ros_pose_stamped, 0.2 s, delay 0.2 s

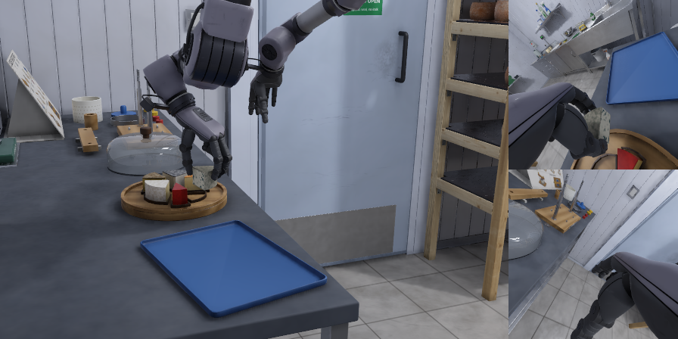R 617 82 148, 0 0 -100, 100 0 0, 96, tips 15 -12 123, 26 105 124, 5 106 125, -16 106 122, -40 102 103. L 280 295 100, -1 1 -100, 62 78 0, 48, tips 15 -15 125, 23 -78 126, 5 -78 125, -12 -43 56, -28 -40 51. Base. Camera -915 482 466, 93 -23 -29, -24 -97 0
right_pose: {position: {x: 0.6173, y: 0.0823, z: 0.1483}, orientation: {x: 0.707, y: 0.707, z: 0.001, w: 0.001}}
right_gripper: {position: 0.0960}
right_thumb: {thumb_x: 0.0150, thumb_y: -0.0120, thumb_z: 0.1231}
right_index: {index_x: 0.0259, index_y: 0.1054, index_z: 0.1244}
right_middle: {middle_x: 0.0050, middle_y: 0.1063, middle_z: 0.1253}
right_ring: {ring_x: -0.0161, ring_y: 0.1062, ring_z: 0.1217}
right_little: {little_x: -0.0397, little_y: 0.1020, little_z: 0.1032}
left_pose: {position: {x: 0.2802, y: 0.2953, z: 0.0999}, orientation: {x: -0.328, y: -0.945, z: -0.004, w: 0.006}}
left_gripper: {position: 0.0475}
left_thumb: {thumb_x: 0.0150, thumb_y: -0.0153, thumb_z: 0.1245}
left_index: {index_x: 0.0233, index_y: -0.0778, index_z: 0.1256}
left_middle: {middle_x: 0.0050, middle_y: -0.0778, middle_z: 0.1253}
left_ring: {ring_x: -0.0118, ring_y: -0.0427, ring_z: 0.0556}
left_little: {little_x: -0.0278, little_y: -0.0403, little_z: 0.0506}
base: {forward: 0.0000, left: 0.0000, turn_left: 0.000}

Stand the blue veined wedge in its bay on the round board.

right_pose: {position: {x: 0.6172, y: 0.0821, z: 0.1483}, orientation: {x: 0.707, y: 0.707, z: 0.000, w: 0.000}}
left_pose: {position: {x: 0.3419, y: 0.3088, z: 0.1008}, orientation: {x: -0.321, y: -0.947, z: -0.006, w: 0.006}}
left_gripper: {position: 0.0327}
left_thumb: {thumb_x: 0.0162, thumb_y: -0.0272, thumb_z: 0.1233}
left_index: {index_x: 0.0224, index_y: -0.0718, index_z: 0.1250}
left_middle: {middle_x: 0.0050, middle_y: -0.0717, middle_z: 0.1240}
left_ring: {ring_x: -0.0116, ring_y: -0.0427, ring_z: 0.0555}
left_little: {little_x: -0.0274, little_y: -0.0396, little_z: 0.0511}
base: {forward: 0.0001, left: -0.0002, turn_left: 0.000}
